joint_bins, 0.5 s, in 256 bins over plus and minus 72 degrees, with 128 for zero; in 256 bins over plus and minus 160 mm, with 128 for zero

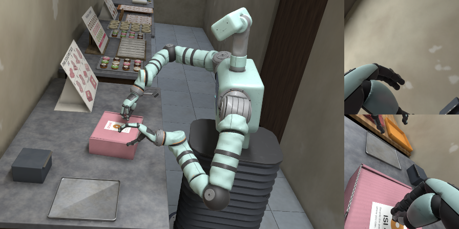R joints 81 49 -78 110 74 -48 44, 475 0 931, 6 9 -99, 53 84 11, 0, tips 10 36 104, 18 39 105, 3 42 105. L joints 8 45 -39 138 -36 -83 102, 439 231 981, 86 18 -47, -46 -9 -88, 60, tips 12 -3 105, 18 -76 106, 4 -76 106. Torso joints 247. Base. Camera 255 1302 1676, 1 -88 -47, -99 -8 13

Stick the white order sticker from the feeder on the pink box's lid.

127 132 129 130 129 129 126 0 127 127 128 129 129 128 128 129 128 128 128 128 129 128 128 128 190 128 128 128 128 128 128 128 128 128 128 128 128 128
